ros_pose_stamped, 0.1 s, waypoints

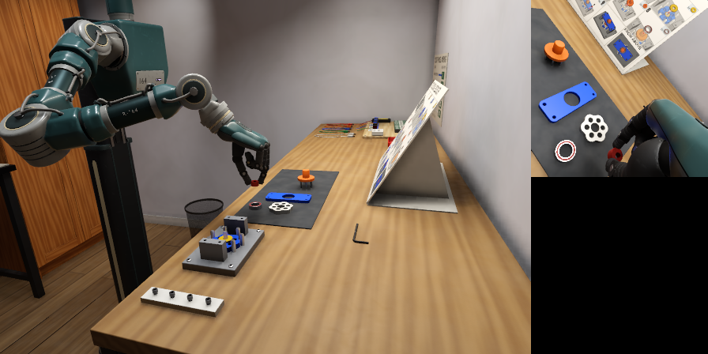R 543 -233 93, 1 0 -100, 92 39 1, 4, tips 15 35 124, 16 63 126, 7 44 68, -10 41 60, -22 41 54. Base. Camera 832 -896 318, -35 89 -30, 94 35 -6
pose: {position: {x: 0.5433, y: -0.2327, z: 0.0926}, orientation: {x: 0.553, y: 0.833, z: 0.002, w: 0.003}}
gripper: {position: 0.0037}
thumb: {thumb_x: 0.0146, thumb_y: 0.0347, thumb_z: 0.1242}
index: {index_x: 0.0156, index_y: 0.0626, index_z: 0.1263}
middle: {middle_x: 0.0067, middle_y: 0.0441, middle_z: 0.0679}
ring: {ring_x: -0.0097, ring_y: 0.0415, ring_z: 0.0599}
little: {little_x: -0.0217, little_y: 0.0407, little_z: 0.0544}
base: {forward: 0.0000, left: 0.0000, turn_left: 0.000}

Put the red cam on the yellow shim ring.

pose: {position: {x: 0.5438, y: -0.3327, z: 0.0906}, orientation: {x: 0.532, y: 0.847, z: 0.005, w: 0.006}}
gripper: {position: 0.0000}
thumb: {thumb_x: 0.0159, thumb_y: 0.0401, thumb_z: 0.1229}
index: {index_x: 0.0162, index_y: 0.0563, index_z: 0.1241}
middle: {middle_x: 0.0067, middle_y: 0.0442, middle_z: 0.0680}
little: {little_x: -0.0213, little_y: 0.0406, little_z: 0.0536}
base: {forward: -0.0004, left: -0.0005, turn_left: 0.000}
